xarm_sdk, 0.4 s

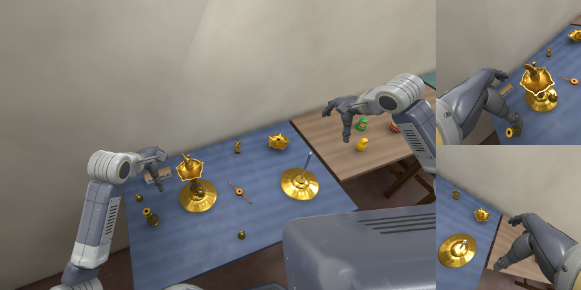R 506 -306 280, 0 0 -100, 100 0 0, 96, tips 15 -12 123, 24 105 124, 6 106 125, -10 40 66, -21 39 60. L 510 262 235, -3 -18 -98, -99 13 0, 96, tips 15 12 123, 24 -105 124, 6 -106 125, -10 -40 66, -21 -40 59. Base. Camera 67 128 842, 63 -7 -77, -21 -97 -8
right.set_servo_cartesian([505.9, -305.8, 280.2, -179.8, -0.1, 90.0])
right.set_gripper_position(850)
right.move_thumb(15.0, -12.3, 123.0)
right.move_index(23.7, 105.4, 124.3)
right.move_middle(6.1, 106.3, 125.3)
right.move_ring(-9.9, 40.0, 66.4)
right.move_little(-21.1, 39.1, 60.0)
left.set_servo_cartesian([509.9, 261.8, 235.0, 179.9, -10.5, -97.5])
left.set_gripper_position(850)
left.move_thumb(15.2, 12.3, 123.0)
left.move_index(24.0, -105.5, 124.3)
left.move_middle(6.0, -106.2, 125.3)
left.move_ring(-9.7, -40.4, 66.5)
left.move_little(-20.8, -39.5, 59.3)
base.move(0.0, 0.0, 0.0)

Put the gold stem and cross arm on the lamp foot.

right.set_servo_cartesian([505.0, -260.7, 298.8, -179.8, -0.1, 101.7])
right.set_gripper_position(647)
right.move_thumb(15.2, 5.1, 124.9)
right.move_index(23.6, 88.5, 125.6)
right.move_middle(6.0, 90.9, 125.4)
right.move_ring(-10.0, 40.3, 66.3)
right.move_little(-21.4, 39.2, 60.2)
left.set_servo_cartesian([488.9, 298.9, 206.6, 180.0, -14.2, -100.3])
left.set_gripper_position(651)
left.move_thumb(15.3, -4.1, 124.9)
left.move_index(23.9, -88.6, 125.6)
left.move_middle(5.9, -90.8, 125.3)
left.move_ring(-9.8, -40.6, 66.3)
left.move_little(-20.6, -39.5, 59.3)
